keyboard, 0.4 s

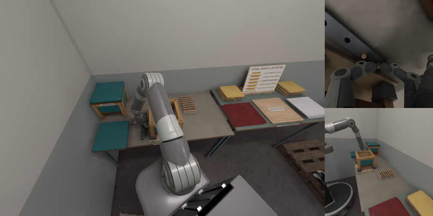R -185 948 617, 8 99 15, -68 -6 73, 7, tips 0 -18 158, 30 125 157, 0 13 160, -30 124 157. Base. Head -32 49. Camera 969, 0 75 66, 100 0 0

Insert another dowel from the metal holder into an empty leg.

> x7 thumb 0 15 -11 index 0 -9 7 middle 0 -24 -19 ring 0 -8 7
